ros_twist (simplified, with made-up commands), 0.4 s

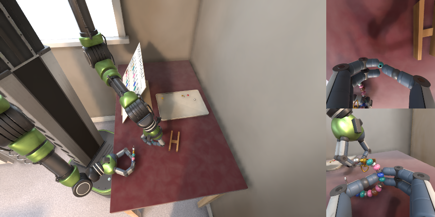R 432 -99 40, 88 48 -2, 47 -88 -5, 6, tips 0 -12 129, 12 12 130, -12 11 130. L 470 12 35, -4 0 -100, 99 -10 -4, 3, tips 0 11 129, 12 -11 132, -12 -7 130. Base. Camera 625 -303 732, -20 61 -77, 94 35 2

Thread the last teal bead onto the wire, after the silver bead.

right_twist: {linear: {x: 0.000, y: 0.000, z: 0.000}, angular: {x: 0.00, y: 0.00, z: 0.00}}
right_gripper: {position: 0.000}
right_thumb: {thumb_x: 0.000, thumb_y: 0.000, thumb_z: 0.000}
right_index: {index_x: 0.000, index_y: 0.000, index_z: 0.000}
right_middle: {middle_x: 0.000, middle_y: 0.000, middle_z: 0.000}
left_twist: {linear: {x: -0.131, y: -0.066, z: 0.075}, angular: {x: -0.04, y: 0.14, z: 0.00}}
left_gripper: {position: 0.000}
left_thumb: {thumb_x: 0.000, thumb_y: 0.000, thumb_z: 0.000}
left_index: {index_x: 0.000, index_y: 0.000, index_z: 0.000}
left_middle: {middle_x: 0.000, middle_y: 0.000, middle_z: 0.000}
cmd_vel: {linear: {x: 0.000, y: 0.000}, angular: {z: 0.000}}
